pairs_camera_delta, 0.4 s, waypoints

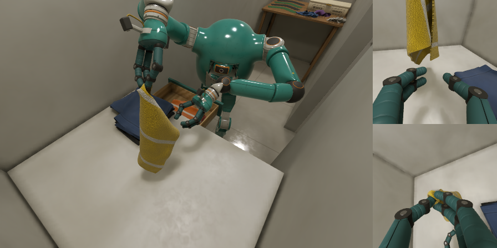R -103 -108 441, -17 98 11, -69 -20 70, 0, tips 0 -7 146, 12 7 148, -12 2 146. L -21 -16 686, -76 64 -11, -59 -61 52, 31, tips 0 24 146, 12 -24 146, -12 -24 147. Base. Camera 1490, 2 -65 -76

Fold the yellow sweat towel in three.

R: position x=+0 y=+0 z=+0 rotation rx=+0.0 ry=+0.0 rz=+0.0 thumb thumb_x=+0 thumb_y=+15 thumb_z=-8 index index_x=+0 index_y=-14 index_z=-6 middle middle_x=+0 middle_y=-9 middle_z=-5 | L: position x=-24 y=+12 z=-4 rotation rx=-0.2 ry=-1.8 rz=-1.4 grip=+1 thumb thumb_x=+0 thumb_y=+0 thumb_z=+0 index index_x=+0 index_y=+0 index_z=+0 middle middle_x=+0 middle_y=+0 middle_z=+0 | base forward=+0 left=+0 turn_left=+0.0
